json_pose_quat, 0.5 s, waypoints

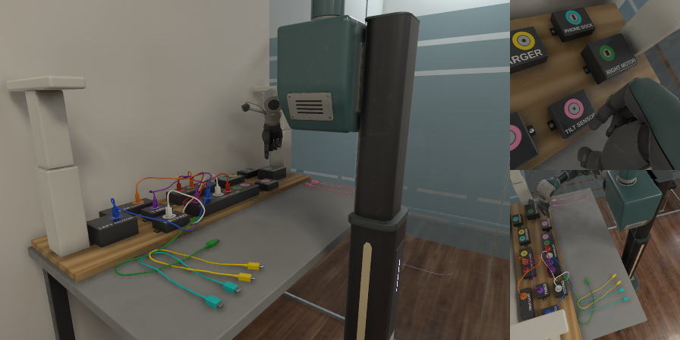R 422 -282 171, -7 24 -97, 50 -83 -24, 12, tips 15 28 124, 15 66 126, 7 43 74, -10 40 66, -22 39 59. Base. Camera -286 701 402, 60 -77 -23, -79 -61 -1
{"arm": {"position": [0.422, -0.282, 0.171], "rotation": [0.125, -0.957, -0.262, 0.003], "gripper": 0.012, "thumb": [0.015, 0.028, 0.124], "index": [0.015, 0.066, 0.126], "middle": [0.007, 0.043, 0.074], "ring": [-0.010, 0.040, 0.066], "little": [-0.022, 0.039, 0.059]}, "base": [0.000, 0.000, 0.000]}

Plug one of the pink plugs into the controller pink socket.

{"arm": {"position": [0.362, -0.436, 0.172], "rotation": [0.050, -0.996, 0.006, -0.071], "thumb": [0.015, 0.028, 0.125], "index": [0.015, 0.066, 0.125]}}
